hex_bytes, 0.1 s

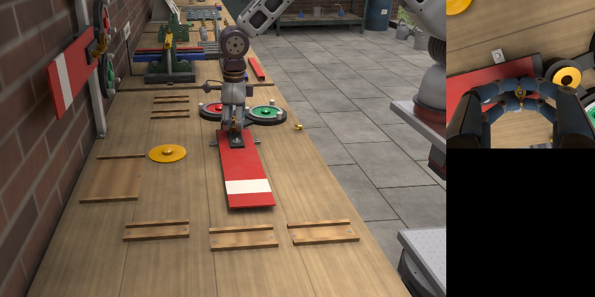R 27 485 1040, 0 100 0, 14 0 99, 0, tips 18 -9 130, 18 6 130, -18 9 130, -18 -7 130. Base. Camera 522, 0 47 88, 100 1 0

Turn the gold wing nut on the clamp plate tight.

8008027FA800800800FFF7FF79B85280087A86B80087C87480078187D800800800
